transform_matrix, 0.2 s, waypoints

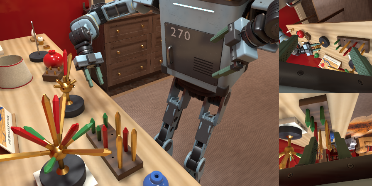R 404 -238 190, 22 66 -71, -97 24 -8, 36. L 276 187 401, -14 -69 -71, 64 49 -59, 110. Base. Camera 921 436 697, -64 -54 -55, -66 75 2
right matrix: -0.115 -0.968 0.223 0.404 -0.709 0.237 0.664 -0.238 -0.696 -0.082 -0.714 0.190; gripper: 0.036
left matrix: -0.753 0.644 -0.136 0.276 0.540 0.486 -0.688 0.187 -0.377 -0.591 -0.713 0.401; gripper: 0.110
base: 0.000 0.000 0.000

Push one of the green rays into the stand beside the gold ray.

right matrix: -0.156 -0.971 0.183 0.425 -0.689 0.239 0.684 -0.201 -0.707 -0.019 -0.706 0.159
left matrix: -0.752 0.645 -0.136 0.276 0.540 0.485 -0.688 0.187 -0.378 -0.591 -0.713 0.400
